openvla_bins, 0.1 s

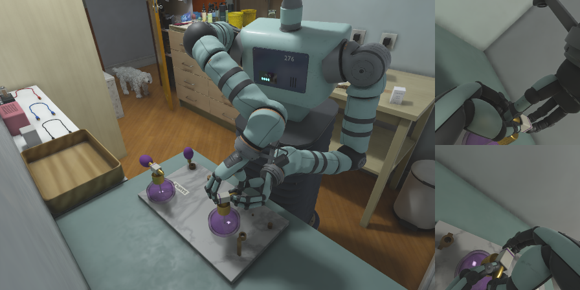R 26 120 639, 4 82 57, -95 20 -22, 47, tips 13 12 104, 20 71 105, 6 71 105. L 41 122 646, -98 10 -17, -19 -71 68, 4, tips 12 -31 105, 20 -49 105, 5 -47 105. Base. Camera 591, -4 -82 -57

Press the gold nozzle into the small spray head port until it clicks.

128 128 128 128 128 128 101 127 117 136 128 136 131 129 135 131 128 128 128 128 128 128 0 128 128 128 128 128 128 128 128 128 128 128 128
